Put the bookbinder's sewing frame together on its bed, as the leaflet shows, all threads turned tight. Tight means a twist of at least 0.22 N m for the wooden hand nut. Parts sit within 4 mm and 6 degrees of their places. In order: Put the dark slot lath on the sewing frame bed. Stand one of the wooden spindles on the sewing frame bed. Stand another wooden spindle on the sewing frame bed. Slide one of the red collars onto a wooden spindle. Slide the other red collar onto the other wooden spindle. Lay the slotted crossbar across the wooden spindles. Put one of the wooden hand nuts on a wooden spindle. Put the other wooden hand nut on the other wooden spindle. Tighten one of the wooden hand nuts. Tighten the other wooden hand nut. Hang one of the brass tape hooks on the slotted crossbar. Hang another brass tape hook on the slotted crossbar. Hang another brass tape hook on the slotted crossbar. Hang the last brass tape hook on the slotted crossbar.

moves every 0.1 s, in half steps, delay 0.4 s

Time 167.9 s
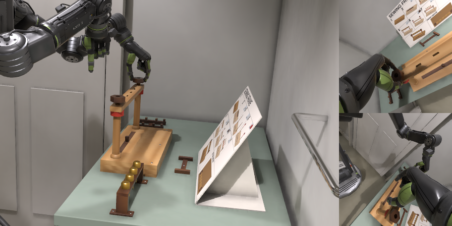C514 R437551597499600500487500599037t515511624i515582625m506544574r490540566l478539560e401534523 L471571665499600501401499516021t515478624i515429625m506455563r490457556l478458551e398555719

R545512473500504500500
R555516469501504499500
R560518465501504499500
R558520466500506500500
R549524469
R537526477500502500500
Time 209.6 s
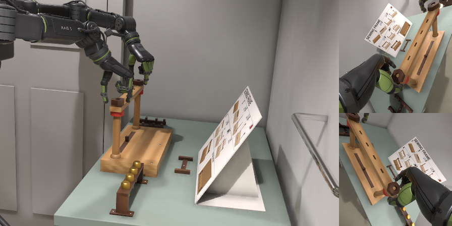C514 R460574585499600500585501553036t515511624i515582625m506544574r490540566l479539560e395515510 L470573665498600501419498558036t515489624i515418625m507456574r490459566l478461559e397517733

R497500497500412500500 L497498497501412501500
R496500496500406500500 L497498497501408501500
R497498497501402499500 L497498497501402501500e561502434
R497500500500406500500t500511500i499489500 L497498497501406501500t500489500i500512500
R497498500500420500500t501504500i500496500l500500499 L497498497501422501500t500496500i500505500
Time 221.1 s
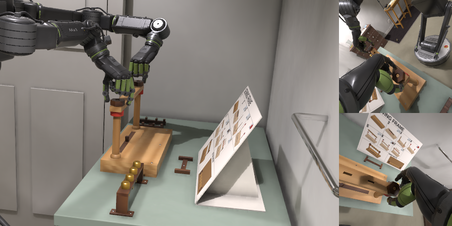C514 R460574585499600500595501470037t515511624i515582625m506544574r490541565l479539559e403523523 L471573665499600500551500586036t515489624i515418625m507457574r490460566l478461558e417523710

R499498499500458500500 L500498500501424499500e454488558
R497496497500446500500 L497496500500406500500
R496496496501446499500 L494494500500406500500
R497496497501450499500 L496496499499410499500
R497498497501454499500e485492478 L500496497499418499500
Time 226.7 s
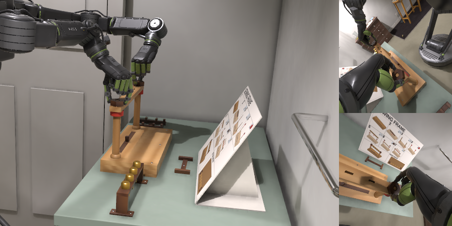C514 R460574585499600500595501470019t509523624i517570625m506545563r490543556l478542551e403521523 L471573666499600500544500590019t522477624i514429625m507455563r490457556l478458551e415526712

Rt519543480 L497496497500500500500t488458481i507545477
hold
R497496497
hold
L497498497500500500500
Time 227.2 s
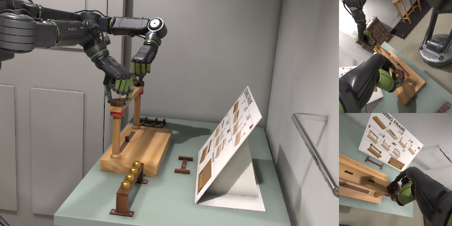C514 R460574585499600500595501470019t510523624i517571625m506545563r490543556l478542551e403521523 L471573666499600500543500590019t521477624i514429625m507455563r490457556l478458551e415526712

hold
Lt490459482
hold
Rt515533488i504465486 Lt495468488i505537485
Rt506512498i500488498 Lt496489497i502513497
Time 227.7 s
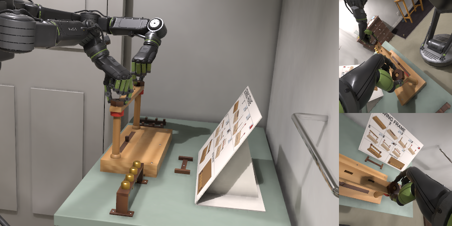C514 R460574585499600500595501470019t512523624i517571625m506545563r490543556l478542551e403521523 L471573666499600499540501592019t519476624i516428625m507455563r490457556l478458551e415526713

Rt500499500i500501500 Lt500501500i500499500
Rt500497500i500503500 Lt499502500i500496500
Rt500496500i500505500 Lt499504500i500495500
Rt502486499i499514500m500499505r500498503l501498504 L496496499t497512500i500487500m500501505r500502504l500501504
Rt503489500i499512500m500498507r500497504l500499503 Lt496513500i500492500m500500506r500501503l500501503
Rt503494500i499504500m500499507r500499505l501498506 Lt497506500i500497500m500500506r500502506l501502506
R497494497t502500501i499498500m500500506r500499503l500499503 L497494500m500500506r500501504l500501503
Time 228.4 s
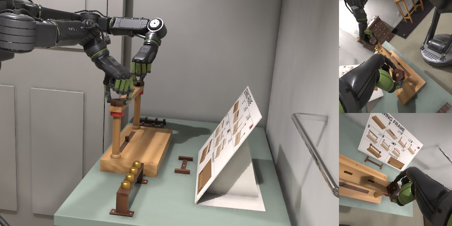C514 R460574585499600500595501469025t511519624i517575626m506545563r490543556l478542551e403521523 L471573666499600499542501591025t519481624i515425625m507455563r490457556l478458551e415526712

R497476497t501502500l500500503 L497478497501504501500t500498500r500500504l500500503
R495458493500496503500t501508500i500496500m500501503r500499505l500500503 L500460494501500501500t500498500m499500503r500500502l500500502
R489446479499488510500t500501500i500499500r500500504 L511460502500482506500r500500502
R485440465497478519500t501511499i501488499m500500499r500500502l501500501 L521470513499466510500m500500501r500500502
R488444460496466523500t500503500i500495500m500500501r500500501l501500501 L530480521498454514500r500500502l501500501
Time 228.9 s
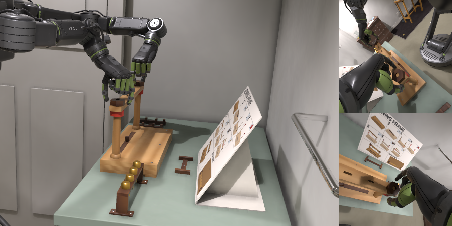C514 R460572585499600500595501468038t515510624i515583626m506543573r490540562l478539557e403520523 L471572666498600500543501590038t515490624i515418625m507456573r490459563l478460557e416525712

R495454461495456520500t500503500i500495500 L534490525498448517500r500501501
R510468474498450511500t500501500i500497500m500500501 L534494525498446517500
R523478489499446501500t501518497i502480496m500500498r500501498l500500498e494492492 L534494525499446516500
R531488498501444493500t500502500i500499500m500500499r500501500l500499500 L535496526499446516500e501490496
R535494499504446487500 L535496526498446514500
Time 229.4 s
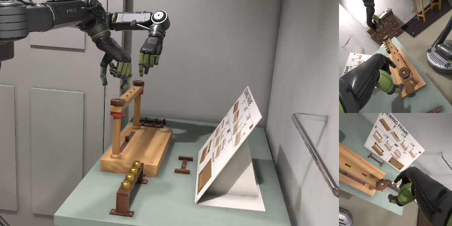C514 R458558577484599495599516493026t515518624i515575626m506544575r490540566l479539560e399513516 L478565670488599497511504599037t515489624i515418625m506456574r490459566l479461559e417523711

R534504492503448484500m500500501r500500501l500500501 L531492525499448513500
R529512483503448481500i499503500 L528496522499452513500
R522520469502446480500 L525494520499458513500
R517530457500448479500 L519494514499466510500
R514548448499452477500 L515496511500474506500
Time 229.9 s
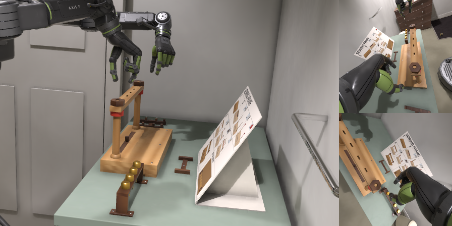C514 R467556575494599490590510542021t515521624i516572625m506544574r490541566l479539560e397514513 L487564677478597487460503592037t515489624i515418625m506456574r490460566l479461559e417522711

R507568447494458476500 L509496508499482504500
R499586459489472479500 L503496503500490503500
R493596472486488482500e481536488
R489596485484500485500e486534495 L496498499
R490588491485504489500e490536502
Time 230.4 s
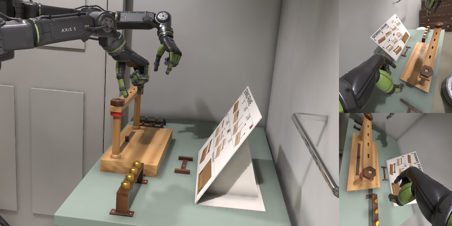C514 R473567565518598492562495578022t515521624i515572625m507544574r490541566l479539560e389525505 L493563681474594479435499576037t515489624i515418625m506456574r490460566l479461559e417521711

R493576493488504492500e498534509
R500560492491504495500e502524510
R502546491
R504530493499502499500
R501512496
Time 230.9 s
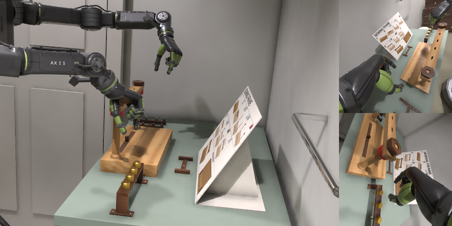C514 R472590560529594481559498581022t515521624i515572625m507544574r490541566l479539560e386534503 L494563681474594479434499575037t515489624i515418625m506456574r490460566l479461559e417521711

R499502499
R499498499
hold
hold
hold
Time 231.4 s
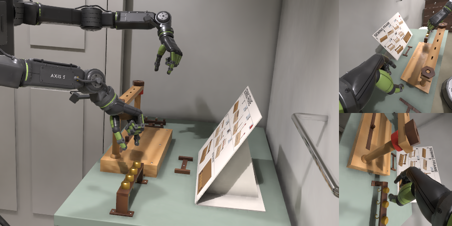C514 R473600558530592477560500580022t515521624i515572625m507544574r490541566l479539560e386538505 L494563681474594479434499575037t515489624i515418625m506456574r490460566l479461559e417521711

R497498500 L496496499
R499498501
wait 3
R503512494
R508528491500498500500
R511536491 L496498499
R512538492
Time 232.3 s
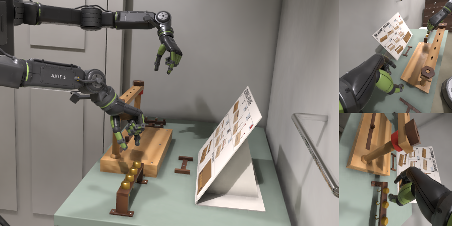C514 R473600558530592477560500580022t515521624i515572625m507544574r490541566l479539560e386538505 L494563681474594479434499575037t515489624i515418625m506456574r490460566l479461559e417521711

R509536492
R508530491t500501500i500499500
R505520494t500506499i500495499m500500499l500500499
R501512496t500504500i500497500m499500500l501500500
R498506496t501506499i501495499m500500499r500500499l500500499
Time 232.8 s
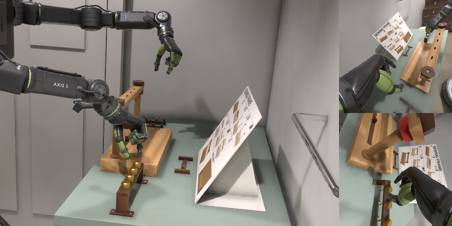C514 R477608557530593477560500580022t515521624i515572625m507544574r490541566l479539560e387542509 L493563681474594479434499575037t515489624i515418625m506456574r490460566l479461559e417521711

Rt500500501i500500501m500500501r499500500l500500501
Rt500505499i500495499m500500499r500500499l500500499
Rt501512497i501489497m500500497r500500497l500500498
Rt502518495i502483495l501500497
Rm500500497r500500497
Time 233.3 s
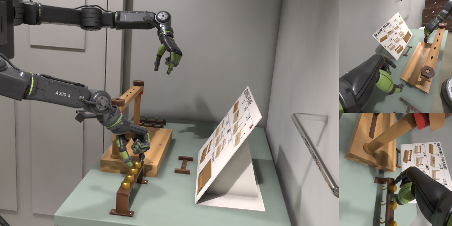C514 R478613555531592477560500580015t515525624i516568625m506543573r490541566l479539559e388544510 L493563681474594479434499575037t515489624i515418625m506456574r490460566l479461559e417521711

Rt502511497i502489497m500500497r500500497l501501497
Rt501509498i501491498m500500497
Rt501503499i501496499m500500497r500500497l500500498
R499496499t501506499i501493499m500500497l500500498
R499482499t501509498i501491498m500500497r500501497l500500498
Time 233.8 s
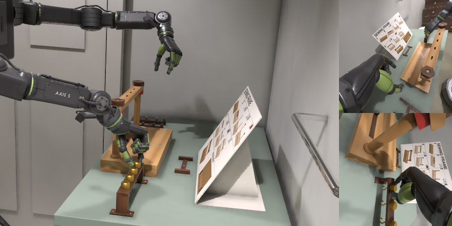C514 R478613555531592477560500580007t515531623i516563624m506544569r490540562l479539556e388544510 L493563681474594479434499575037t515489624i515418625m506456574r490460566l479461559e417521711

R499462499t501507498i501493498m500500497l500501498
R499440499t500503500i500497499m500501498
R497428500t500503499r499501499l500501499 L494496497
R499414507t500505499i500495499m500501499l500501499
R499404516t500508498i501493498r500501499e511454494
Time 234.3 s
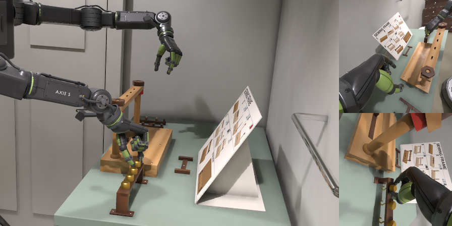C514 R478609555530593477560500580008t515530623i516563625m507544564r490541558l479540552e388543509 L494564681474594479434499575037t515489624i515418625m506456574r490460566l479461559e417521711

R499406540501500499500t501509497i502491497r500501499
R498416562503500500500t501511497i502489497r500501499
R496420574504500498500t501513496i502488496
R496418574504500498500i502487496
R494418573504500498500t501515496i502485495
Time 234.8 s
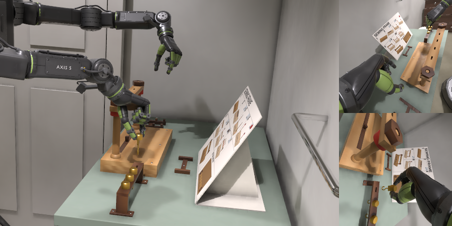C514 R479587560531592478560499580009t515530623i516563624m507545563r490542556l478542551e389532507 L493563681474594479434499575037t515489624i515418625m506456574r490460566l479461559e417521711

R494420573504502498500
R491420573504502498500i502485495e533462541
R486424573e531458541
R473432578501500501500e531464546
R465448584502500504500e530470551
